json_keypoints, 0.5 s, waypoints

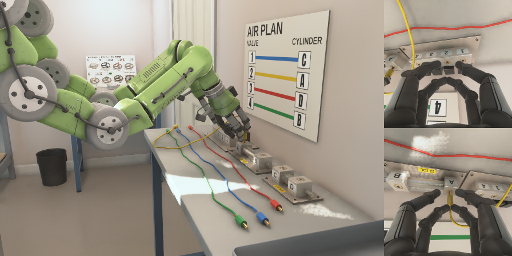R 647 3 77, 55 9 -83, -19 98 -1, 27, tips 18 -21 146, 18 21 146, -18 13 147, -18 -4 147. L 644 189 91, 49 -9 -87, 19 98 0, 26, tips 18 21 146, 18 -21 147, -18 -6 145, -18 3 144. Base. Camera 253 -830 321, 27 93 -24, 96 -28 -1
{"right": {"points": [580.9, -7.8, 176.6, 651.6, -19.5, 77.6, 642.8, 26.4, 76.9], "thumb": [18.4, -21.3, 146.2], "index": [18.4, 21.4, 146.3], "middle": [-18.4, 13.2, 147.0], "ring": [-18.4, -3.6, 146.7]}, "left": {"points": [586.0, 199.9, 194.8, 648.6, 211.5, 90.5, 639.9, 166.2, 90.5], "thumb": [18.4, 21.0, 146.3], "index": [18.4, -21.1, 146.7], "middle": [-18.4, -6.3, 144.8], "ring": [-18.4, 2.7, 144.4]}, "base": [0.0, 0.0, 0.000]}

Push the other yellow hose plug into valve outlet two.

{"right": {"points": [580.6, -7.9, 171.8, 651.4, -19.7, 72.8, 642.6, 26.3, 72.1], "thumb": [18.4, -21.4, 146.2], "index": [18.4, 21.5, 146.2], "middle": [-18.4, -34.3, 111.0], "ring": [-18.4, 40.0, 108.2]}, "left": {"points": [585.9, 199.9, 194.9, 648.5, 211.4, 90.6, 639.9, 166.4, 90.6], "thumb": [18.4, 21.4, 146.4], "index": [18.4, -21.0, 146.7], "middle": [-18.4, 33.6, 115.2], "ring": [-18.4, -36.3, 113.5]}, "base": [0.0, 0.2, 0.000]}
